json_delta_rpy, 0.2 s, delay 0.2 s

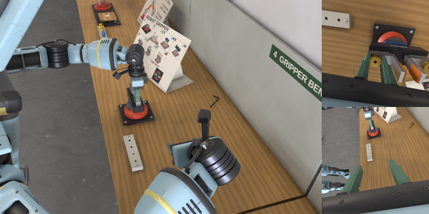R 461 -397 370, 25 78 -58, 95 -30 1, 60. L 613 113 144, 0 0 -100, 41 91 0, 23. Base. Camera 101 -816 938, 44 64 -63, 83 -56 1

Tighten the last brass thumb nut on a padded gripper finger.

{"left": {"position": {"x": 0.1, "y": 0.1, "z": 3.9}, "rotation": {"roll": 0.1, "pitch": 0.0, "yaw": 0.4}, "grip": 0.35}}
